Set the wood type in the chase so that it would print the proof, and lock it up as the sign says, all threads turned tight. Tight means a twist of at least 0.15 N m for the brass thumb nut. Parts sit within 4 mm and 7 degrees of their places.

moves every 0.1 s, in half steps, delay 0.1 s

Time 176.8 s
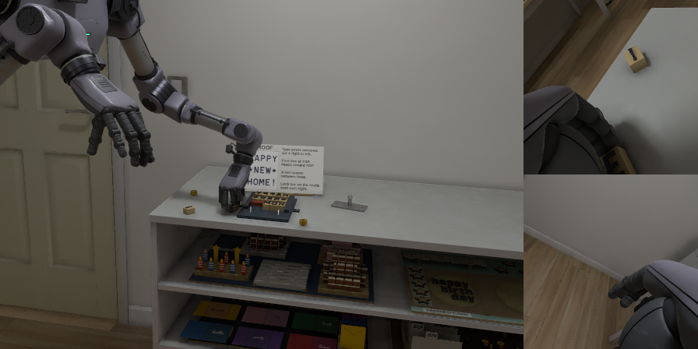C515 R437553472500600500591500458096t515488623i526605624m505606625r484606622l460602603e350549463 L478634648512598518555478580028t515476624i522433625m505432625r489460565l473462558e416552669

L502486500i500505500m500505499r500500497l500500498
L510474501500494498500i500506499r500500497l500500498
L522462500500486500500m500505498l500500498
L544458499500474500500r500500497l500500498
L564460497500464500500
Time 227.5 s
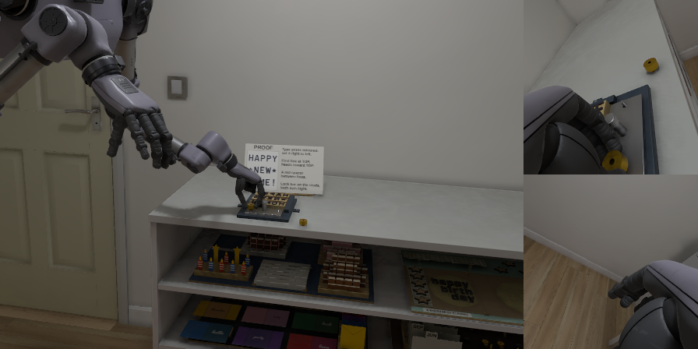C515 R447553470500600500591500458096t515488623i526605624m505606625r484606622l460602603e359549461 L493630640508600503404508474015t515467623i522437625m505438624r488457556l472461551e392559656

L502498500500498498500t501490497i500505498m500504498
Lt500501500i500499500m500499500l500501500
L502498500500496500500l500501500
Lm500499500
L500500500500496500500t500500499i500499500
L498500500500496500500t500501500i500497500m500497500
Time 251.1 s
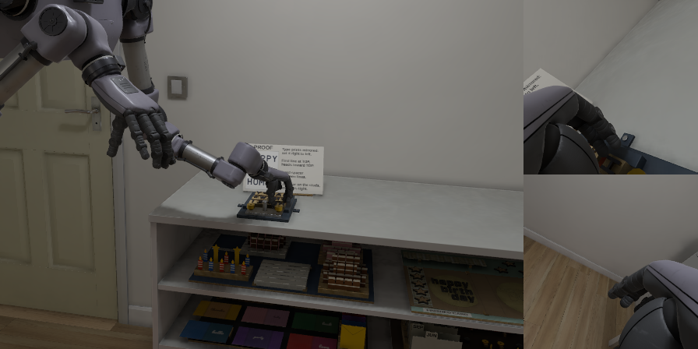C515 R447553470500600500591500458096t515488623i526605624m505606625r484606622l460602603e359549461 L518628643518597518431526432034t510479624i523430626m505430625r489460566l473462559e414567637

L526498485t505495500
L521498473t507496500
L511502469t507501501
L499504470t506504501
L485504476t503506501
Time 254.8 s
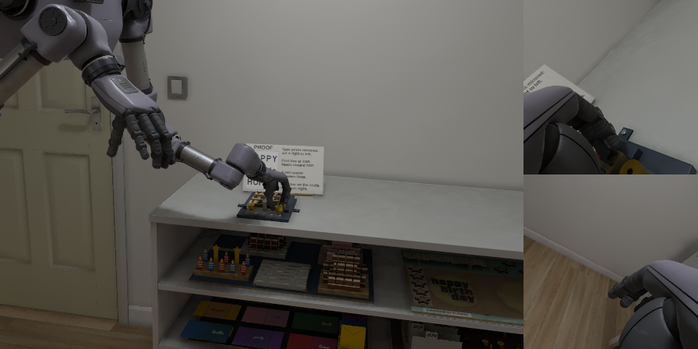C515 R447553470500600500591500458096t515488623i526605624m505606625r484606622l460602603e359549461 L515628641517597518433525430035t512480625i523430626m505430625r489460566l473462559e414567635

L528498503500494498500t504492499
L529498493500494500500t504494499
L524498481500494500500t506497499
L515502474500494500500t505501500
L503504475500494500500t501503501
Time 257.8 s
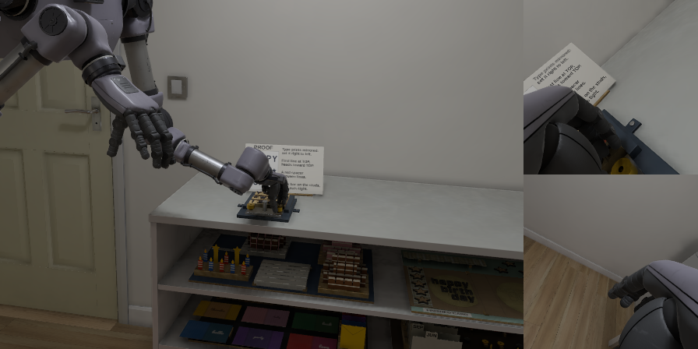C515 R447553470500600500591500458096t515488623i526605624m505606625r484606622l460602603e359549461 L514629638512597523456526414035t515480625i523430626m505430625r489460566l473462559e420568625

L513494525500494500500
L520496520500494500500t501494500
L525496511t502495500
L526498501500496500500t504495500
L527498489500494500500t506496500
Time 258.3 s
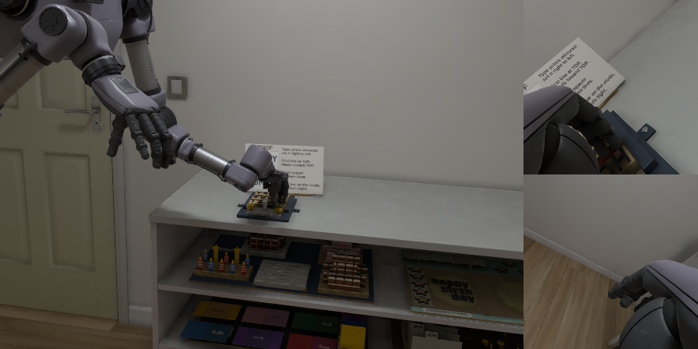C515 R447553470500600500591500458096t515488623i526605624m505606625r484606622l460602603e359549461 L516628644510597524461526412032t510477624i523430626m505430625r489460566l473462559e424567628

L526500479500494500500t506500500
L515504472500494500500t506503501
L505508471500494500500t503505501
L491506475500494500500t501506501
L483504478500494500500t499506501
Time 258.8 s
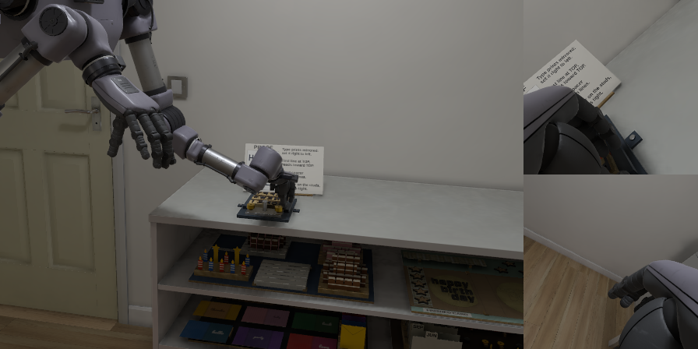C515 R447553470500600500591500458096t515488623i526605624m505606625r484606622l460602603e359550461 L521628640509597524465526410026t518471624i523430626m505430625r489460566l473462559e430566622

L475500489500494500500t498503500
L472500497500494500500t497502500
L473500507t497500500
L476502517500496500500t496499500
L485500526500494500500
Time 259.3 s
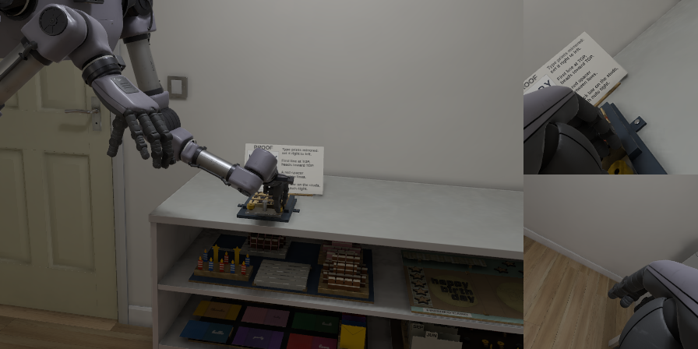C515 R447553470500600500591500458096t515488623i526605624m505606625r484606622l460602603e359549461 L515628637508597525470526408034t517479625i523430626m505430625r489460566l473462559e426567621

L495498527500494500500t498496499
L507494525500494500500
L515494523500494500500t501495499
L524494515500494500500t503495500
L529496507t505496500
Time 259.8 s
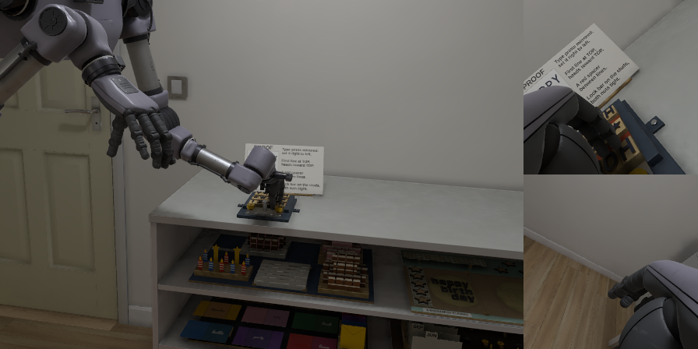C515 R447553470500600500591500458096t515488623i526605624m505606625r484606622l460602603e359549461 L513628644507597525475526407032t511477624i523430626m505430625r489460566l473462559e426567625

L528498495500496498500t505498500
L526500485500494498500t505501500
L519502476500494500500t504503501
L509506471500494500500t502505501
L495506472500494500500t500506501
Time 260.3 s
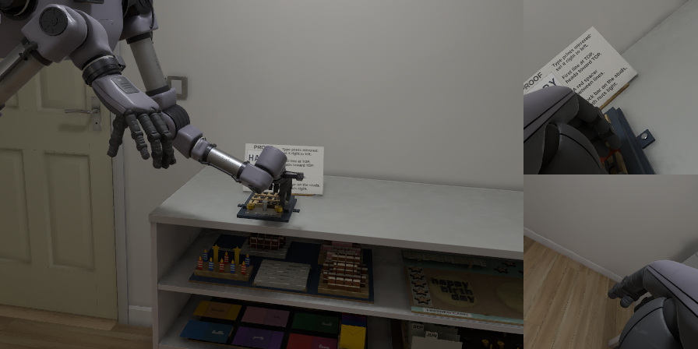C515 R447553470500600500591500458096t515488623i526605624m505606625r484606622l460602603e359549461 L520628642506597525479526406026t517471623i523430626m505430625r489460566l473462559e434565621

L487504475500494500500
L478502484t498504501
L475502491t497503500
L479500496t497501500
L492500501t497499500
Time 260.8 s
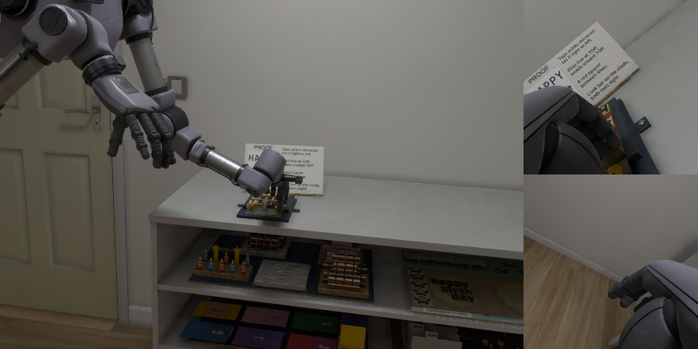C515 R447553470500600500591500458096t515488623i526605624m505606625r484606622l460602603e359549461 L516628637505597525482526405033t517478625i523430626m505430625r489460566l473462559e432566618

Lt499498500
hold
L500500500498500500500t501497500
L501504492484500504500
L500506486470500505500i500502500m500502500
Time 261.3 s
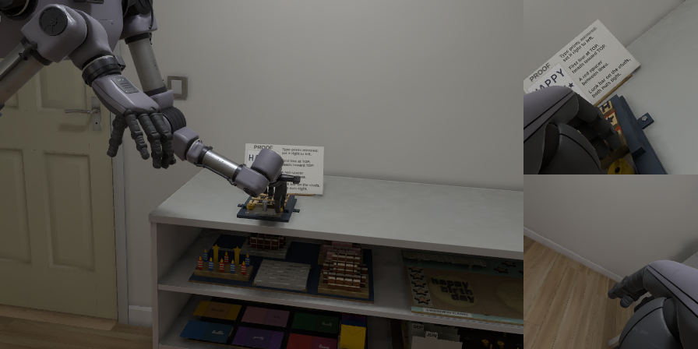C515 R447553470500600500591500458096t515488623i526605624m505606625r484606622l460602603e359549461 L515629637505597524482524405032t515477625i523430626m505430625r489460566l473462559e431566618

L501506490474500505500t500496499i500503500
L500506498486500504500t501489498i500506499m500505499r500500499l500500499
L500504504494500501500t500496500i500503500m500502500r500500501l500500501
L501502506t500497500i500501500m500499500r500500501l500500501
Lt499502500i500501500m500500501
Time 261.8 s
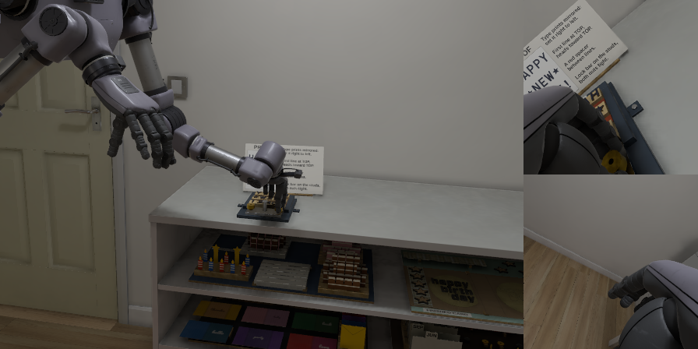C515 R447553470500600500591500458096t515488623i526605624m505606625r484606622l460602603e359549461 L515630635502600509482509402021t515469624i522434625m505433625r489460566l473462559e431566621

Lt501486496i499508498m500508498r500500498l500500499
Lt503473489i499515495m500515494r500500497l500500497
Lt504467485i499517493m500516492r500500497
Lt503472488i499515495m500513494r500500497l500500497
Lt503475490i499514496r500500497
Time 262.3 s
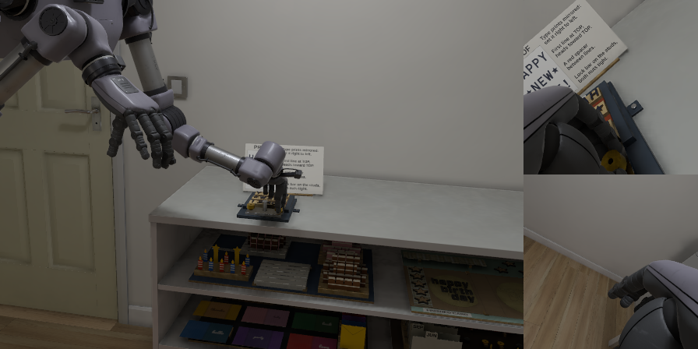C515 R447553470500600500591500458096t515488623i526605624m505606625r484606622l460602603e359549461 L515630635502600508482509402015t515467623i522437625m505436624r489460563l473462557e431566622

Lr500500497l500500498
Li499514495m500512495r500500497l500500498
hold
Lt503474489r500499497l500499498
hold
hold
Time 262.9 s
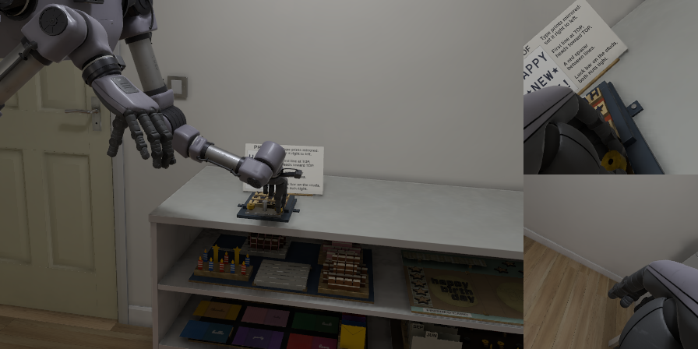C515 R447553470500600500591500458096t515488623i526605624m505606625r484606622l460602603e359549461 L515630635502600508482509402015t515467623i522437625m505436624r489460558l473462553e431566622

L498500502r500499499l500499498
hold
Lt504472488i499515495m500513495r500498499l500499499
Lt504469486i499517494m500515494
L498500502500514500500t505464481i498519492m500517492l500499500
L498500502500536500500
L498500502500554500500
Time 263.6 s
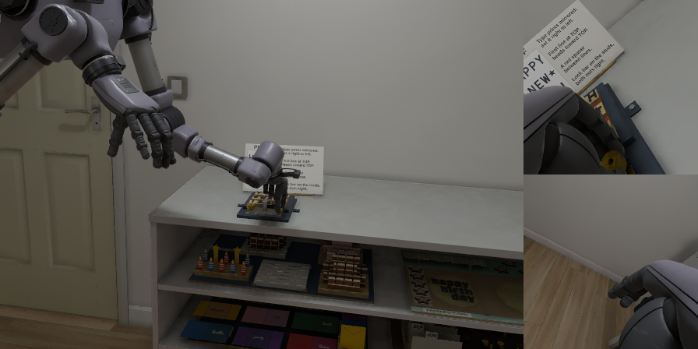C515 R447553470500600500591500458096t515488623i526605624m505606625r484606622l460602603e359549461 L515630635503600508475508404015t515466623i522438625m505436625r488457556l472460551e430567622

L498500502502560500500
L498498502502548500500
L500498502500526500500
hold
hold
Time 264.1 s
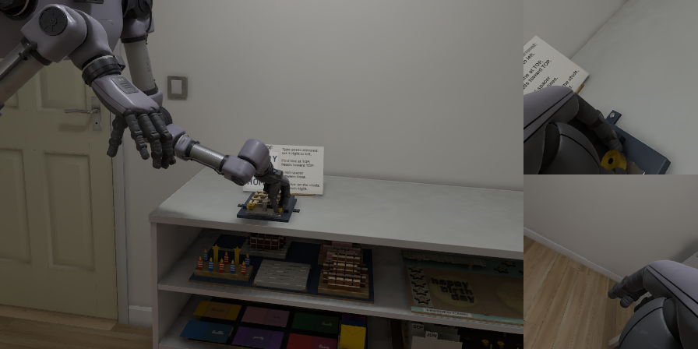C515 R447553470500600500591500458096t515488623i526605624m505606625r484606622l460602603e359549461 L515630635505600507442509419014t515466623i522437625m505436625r488457556l472460551e420568630

hold
hold
L500500502500504500500
L500500502500524500500
L500500504500546500500
L500500504500558498500
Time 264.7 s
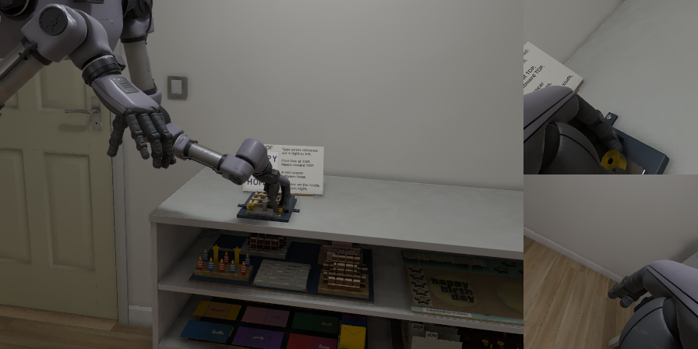C515 R447553470500600500591500458096t515488623i526605624m505606625r484606622l460602603e359549461 L515630635505600506433508426014t515466623i522437625m505436625r488457556l472460551e418568631

L500498504500556498500
L500498502500536500500
L502498502500516500500
hold
hold
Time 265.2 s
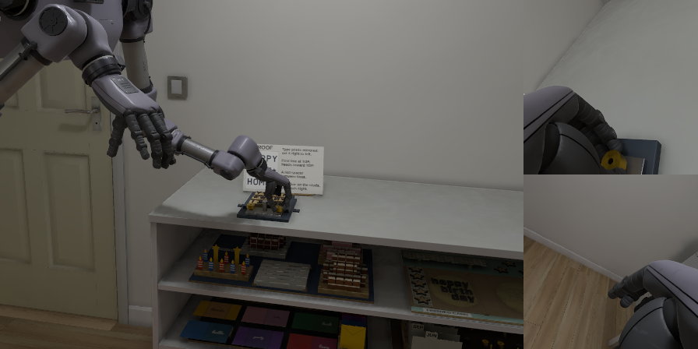C515 R447553470500600500591500458096t515488623i526605624m505606625r484606622l460602603e359549461 L514630635507600504413508451014t515466623i522437625m505436625r488457556l472460551e412566641

L502498502500524498500
L502498502500546498500
L500498504500558500500
L502498502500554500500
L502498502500536498500
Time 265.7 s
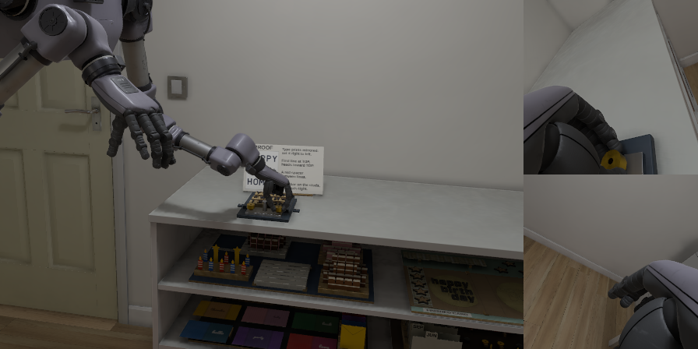C515 R447553470500600500591500458096t515488623i526605624m505606625r484606622l460602603e359549461 L514630635508600502402508480014t515466623i522437625m505436625r488457556l472460551e410564648

L502498502500514498500
hold
L504498500
Lt502472488i499515495m500513495
L504498500500498500500t500490497i500505498m500505498
L504498500500494500500t500501500i500499500m500499500
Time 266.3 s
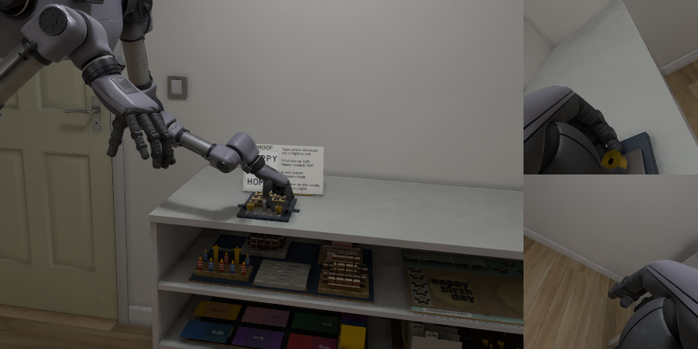C515 R447553470500600500591500458096t515488623i526605624m505606625r484606622l460602603e359549461 L514630635509600501401509490015t516466623i522437625m505436625r488457556l472460551e409562652

L502500500500494500500
L500500500500494500500i500499500m500499500
L500500500500492500500t500499500i500499500m500499500
L500500500500492500500t500501500i500497500m500497500
L500500500500494500500t500502499i500496500m500496500
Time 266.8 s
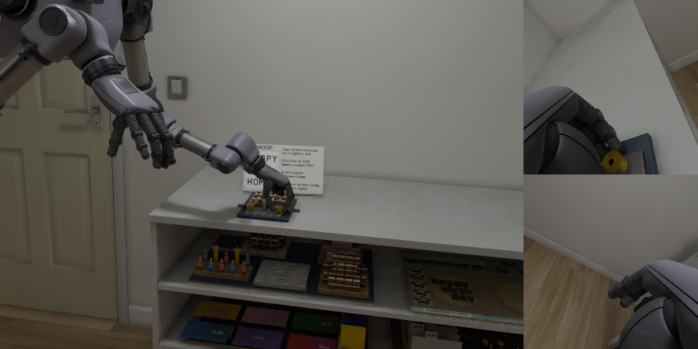C515 R447553470500600500591500458096t515488623i526605624m505606625r484606622l460602603e359549461 L514630635508600501402509484020t516470624i522435625m505434625r488457556l472460551e410563650

L498500500500488500500t500502499i500498500m500498500
L500498498500462500500i500501500m500501500
L500496496500436500500t500503501i500501500r500502504l500501503
L503496494500422498500t499502501r500502506l500501504
L502498498500416500500l500501504
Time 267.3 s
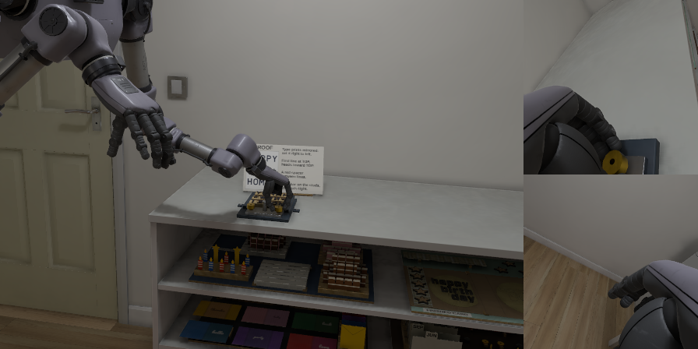C515 R447553470500600500591500458096t515488623i526605624m505606625r484606622l460602603e359550461 L514630635508600504412508453025t516473623i522433625m505432625r488458558l472460553e411565644

L504500498502418500500r500501504l500501504
L504500500502418500500t500501500i500499500r500501504l500501503
L504502498500418502500l500501503
L504502500500422502500t500500501i500501500m500501500r500500503l500501502
L504502502502450502500t500497500i500504500m500504500
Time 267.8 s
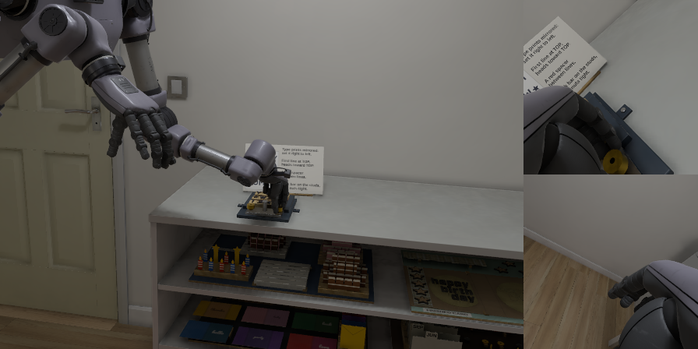C515 R447553470500600500591500458096t515488623i526605624m505606625r484606622l460602603e359550461 L515630635503600507467508406027t515474624i522432625m505433625r489460565l473462558e424568626

L500502504t500496500m500504500
L498502502500496500500t500495500i500504500m500505500
Li500504500m500505500
L500500500t500501500i500502500m500499500
Lt501486496i499506498m500507497r500500499l500500499
Lt503470488i499513495m500514493r500500497l500500498
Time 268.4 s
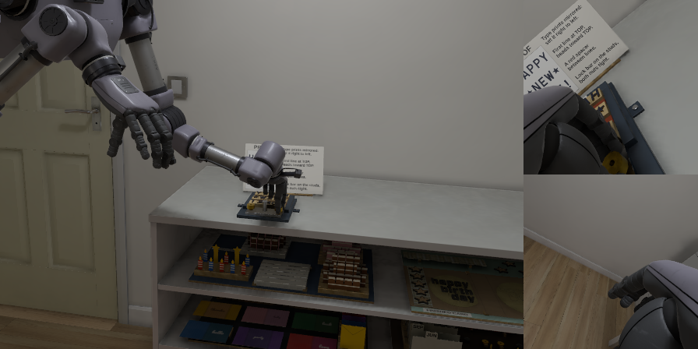C515 R447553470500600500591500458096t515488623i526605624m505606625r484606622l460602603e359549461 L515630636502600509482509402020t515471625i522437625m505437625r489460566l473462559e431566622

Lt504466485i499516494m500517492l500500497
Lt503473489i499513495m500513494r500500497
Lt503471487i499515494m500515493r500500497l500500498
L498500500500504502500t504465483i499518493m500518491r500500497l500500498
L498500500500526502500t502472488i499514495m500515493r500500497l500500498
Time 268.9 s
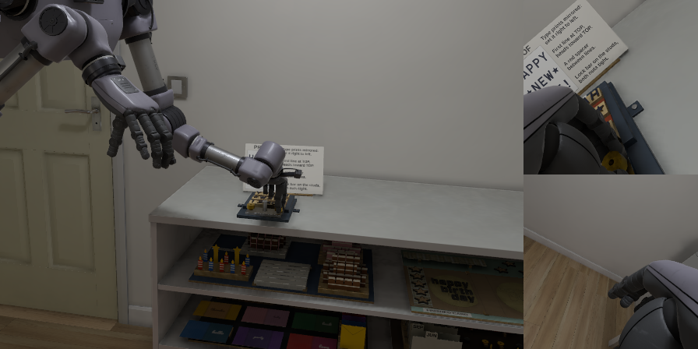C515 R447553470500600500591500458096t515488623i526605624m505606625r484606622l460602603e359549461 L515630635502600508482509402015t516468624i522438625m505438625r489460561l473462555e431566622

L498500502500548500500t502473489r500499497l500499498
L498500502500558498500t502469486i499516494m500516492l500499498
L498500502500556500500t503465483i499518493m500518491r500499498l500499498
L498500500500536500500t502464482i498519492r500499498l500499498
hold
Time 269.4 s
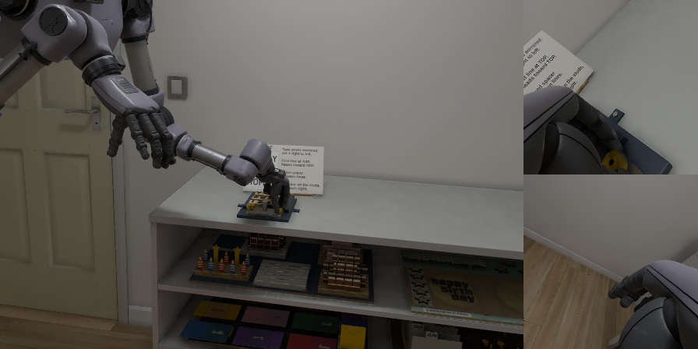C515 R447553470500600500591500458096t515488623i526605624m505606625r484606622l460602603e359549461 L515630635504600507444508417015t518468624i522438625m505439625r488458557l473461552e421568629

Lm500518491r500499499l500499499
hold
L500500500500506500500
L500500502500524500500
L500500502500544500500
L498500502500556500500
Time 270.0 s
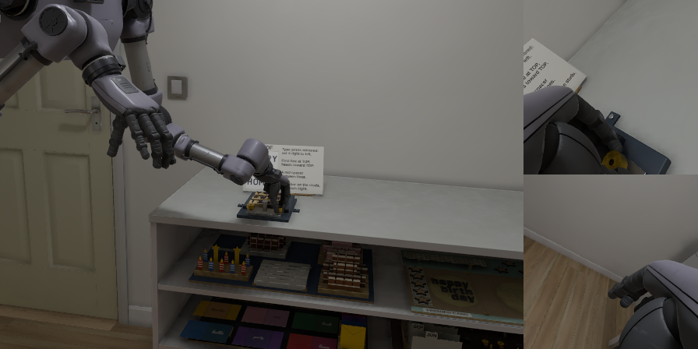C515 R447553470500600500591500458096t515488623i526605624m505606625r484606622l460602603e359549461 L515630635505600506437508423014t518468624i522438625m505439625r488457556l472460551e418568632

L498500502500556498500
L500498500500536498500t499464482
hold
L504498498500504500500t500465482i498522491m500515492
hold
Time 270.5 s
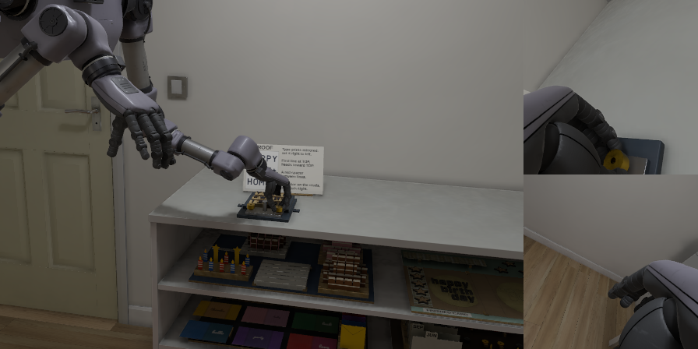C515 R447553470500600500591500458096t515488623i526605624m505606625r484606622l460602603e359549461 L514630636507600504415509449014t516467624i522436625m505440624r488457556l472460551e412566641

hold
L504498498500514498500
L504500498500526498500
L502498498500532500500
L502498498500530500500
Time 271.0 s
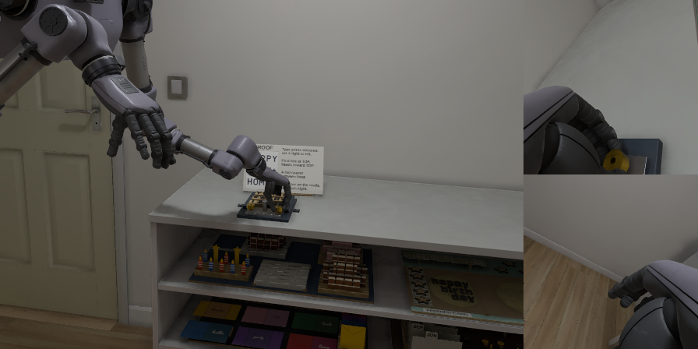C515 R447553470500600500591500458096t515488623i526605624m505606625r484606622l460602603e359549461 L514630636508600504410509457014t515467623i522436625m505440624r488457556l472460551e411566643

L504498498500520498500
hold
hold
L504498496500496500500t501473489i499518494m500511495
L504498496500490500500t500490497i500506498m500504498
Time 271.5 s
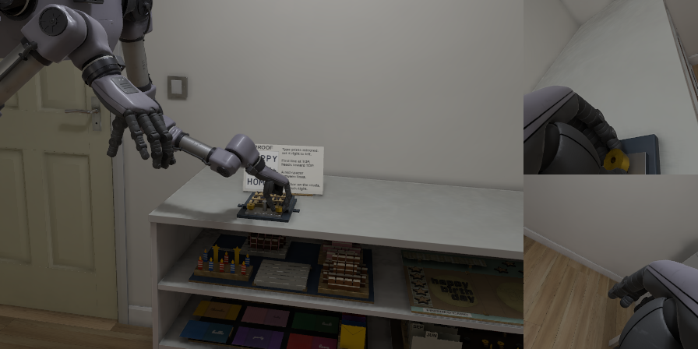C515 R447553470500600500591500458096t515488623i526605624m505606625r484606622l460602603e359549461 L514630636509600503405509469014t515467623i522436625m505440624r488457556l472460551e410564647

L504498496500488500500t500501500i500499500m500499500
L504500496498488500500
L502500496498486500500m500499500
L502500496500484500500t500500499i500499500
L500500496500484500500t500502500i500497500m500498500
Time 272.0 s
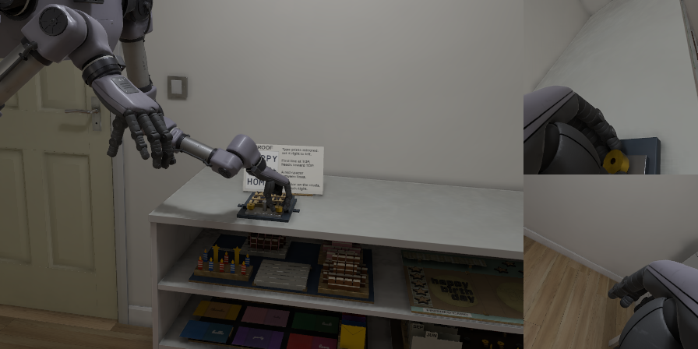C515 R447553470500600500591500458096t515488623i526605624m505606625r484606622l460602603e359549461 L514630636508600503409508459019t516470624i522434625m505438625r488457556l472460551e411565644

L500498496500480500500t500503500i500496500m500496500
L502498496500460500500t500503500i500498500m500497499
L504496496500436500500i500501500m500498499
L504496496500422500500m500499500r500501502l500501502
L504498500502418500500r500501503
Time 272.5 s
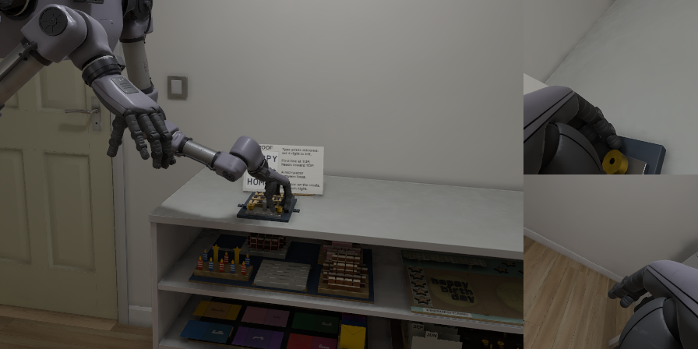C515 R447553470500600500591500458096t515488623i526605624m505606625r484606622l460602603e359550461 L514630635507600505426508434026t515473623i522431625m505434624r488457556l472460551e415567636

L504502500502418500500
L504502500500424500500t500501501i500502500m500500501r500502508l500501507
L502502502500452502500t500498501i499505500m500504501
L500502504502480502500i499505500m500499500l500501505
Lt500496501i499506500
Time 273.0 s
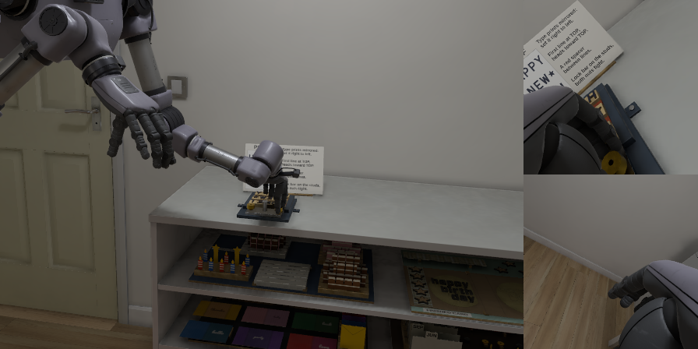C515 R447553470500600500591499458096t515488623i526605624m505606625r484606622l460602603e359550461 L515630635502600508480508402024t515473624i522434626m505434625r489460564l473462558e430566622

Lt500496500i500501500
Lt500493498i500504498m500505499
Lt502480493i499511496m500512497r500499498l500500498
Lt503469486i499518493m500517493r500500497
Lm500513494r500500497l500500497
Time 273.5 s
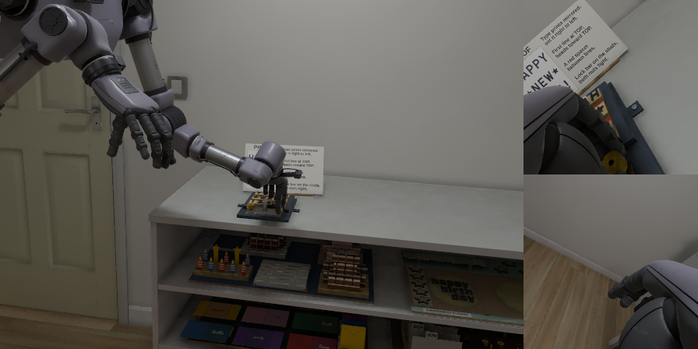C515 R447553470500600500591500458096t515488623i526605624m505606625r484606622l460602603e359549461 L515630635502600509482509402018t515469624i522437625m505437624r489460565l473462559e431566622

Lt503474489i499516494m500511495r500500497
Lt504473489i499517494m500512495r500500497l500500498
Lt504474489i499516494m500511495r500500497l500500498
Lt504475490r500499497l500500498
L498498502500502500500r500499497l500499498
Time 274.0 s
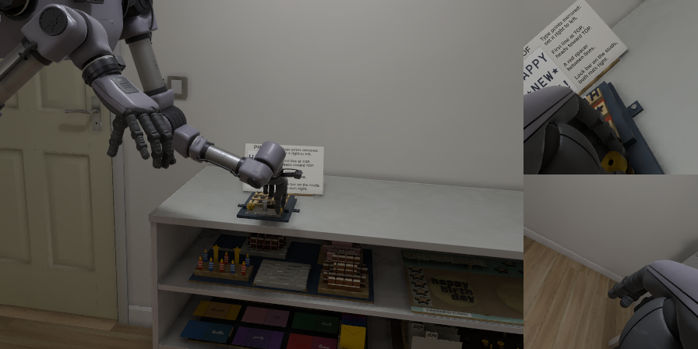C515 R447553470500600500591500458096t515488623i526605624m505606625r484606622l460602603e359549461 L515630635502600509481509402016t514468624i522438625m505438624r489460560l473462555e431566622

L498498502500512500500l500499498
L498500502500522500500t504473488i499517494r500499498l500499498
L498498500500528500500t505469486i498519493m500513494l500499498
L498498500500530500500t504466483i498521491m500514493r500499499
L500498502500530500500t504465483i498522491m500516493l500499499
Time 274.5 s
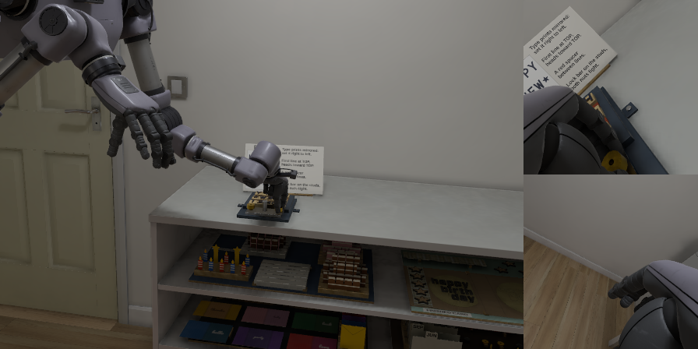C515 R447553470500600500591500458096t515488623i526605624m505606625r484606622l460602603e359549461 L515630635503600508469509405015t517468623i522437625m505438624r488458556l473461552e427567624

L500498502500532500500t502465483l500499499
L502498500500532498500m500515493
L502498500500528498500
L504498500500518500500
hold
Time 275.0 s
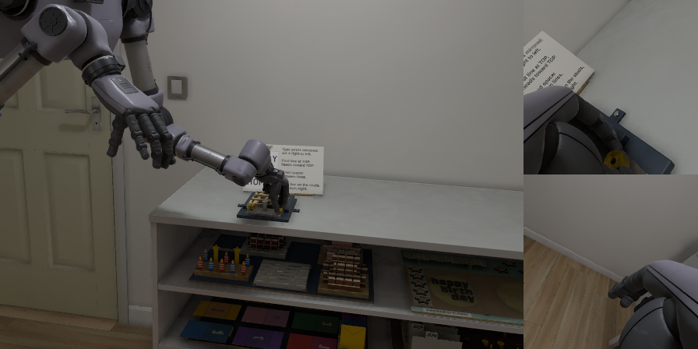C515 R447553470500600500591500458096t515488623i526605624m505606625r484606622l460602603e359549461 L514630636505600508445509417014t521467623i522437625m505440624r488457556l472460551e420568630

L504498498t497465482m500513493
hold
L504498498498504498500t496466483
L504498498498510498500
L504498498500518498500
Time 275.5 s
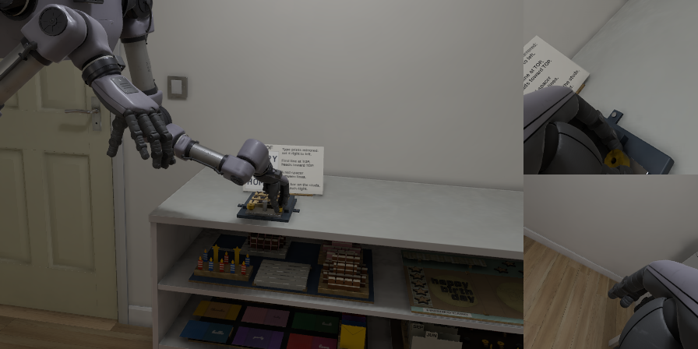C515 R447553470500600500591500458096t515488623i526605624m505606625r484606622l460602603e359549461 L514630636505600507441509419014t521467623i522437625m505440624r488457556l472460551e419568630

L504498498500522500500t495466483
L504498498500522500500
L506498497498516498500
Lt494466483i498523490
hold
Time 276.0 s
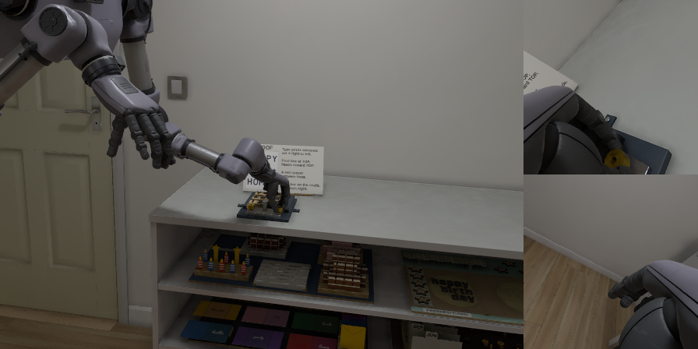C515 R447553470500600500591500458096t515488623i526605624m505606625r484606622l460602603e359549461 L514630636506600507430509429014t520467623i522437625m505440624r488457556l472460551e416568634

hold
L506498497500496500500t496482493i499512496m500507497
L506498497500490500500t501500500i500501500m500501500
L504498498500488498500t501500500i500499500m500499500
L504500496498486498500t501500500
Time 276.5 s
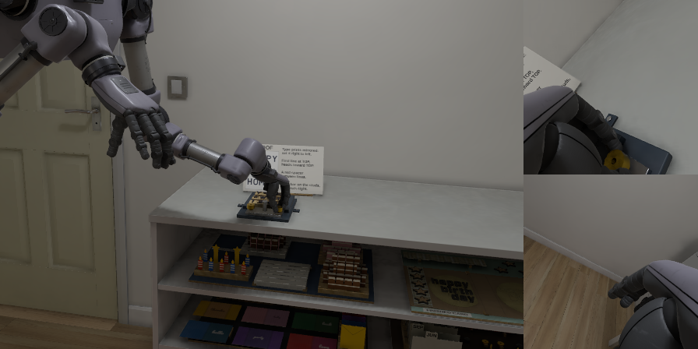C515 R447553470500600500591500458096t515488623i526605624m505606625r484606622l460602603e359549461 L514630636505600507434509425017t520469624i522436626m505440624r488457556l472460551e417568633

L504500496498486500500i500499500m500499500
L504500496500486500500t500500499i500499500m500499500
L502500496500486500500t500503500i500496500m500496500
L502498496500486500500t500503499m500496499
L500486496500490500500t500502500i500498500m500497499
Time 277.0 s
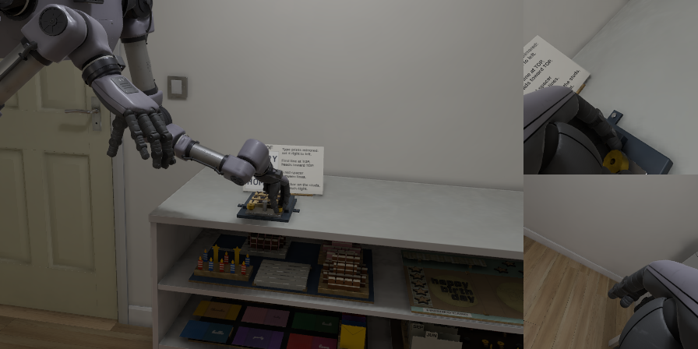C515 R447553470500600500591500458096t515488623i526605624m505606625r484606622l460602603e359549461 L515630635505600507444509418023t520472623i522432626m505435624r488457556l472460551e419568630

L500470496
L505440487
L513412470t498504501i500497500m500497501r500501504l500501503
L521402439t497508501i501494500m500493502r500502506l501502505
L530404412t496509501i501492500m500491502r500502507l501502506
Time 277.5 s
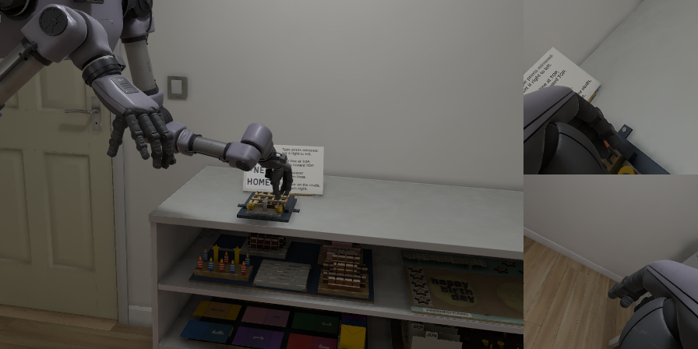C515 R447553470500600500591500458096t515488623i526605624m505606625r484606622l460602603e359549461 L516616631505600508446509416029t519475624i523430626m505431624r488458558l472461552e420568628

L537426397r500501505l500501505
L537452401r500500504l500500504
L526480429l500500502
L517494454t499501500
L506500479
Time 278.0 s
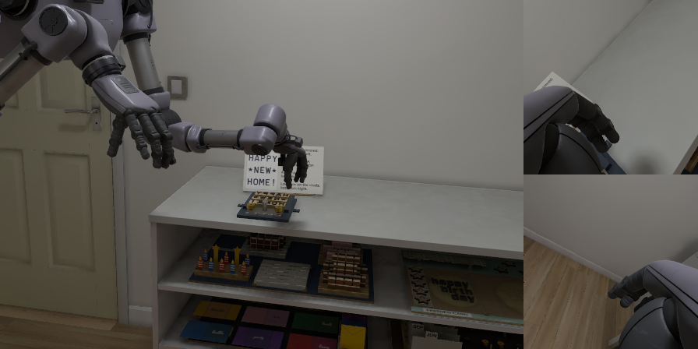C515 R447553470500600500591500458096t515488623i526605624m505606625r484606622l460602603e359550461 L524602608505600508446509416044t516483625i523423626m505424626r489460566l473462559e430566608

L501500494
hold
hold
hold
hold
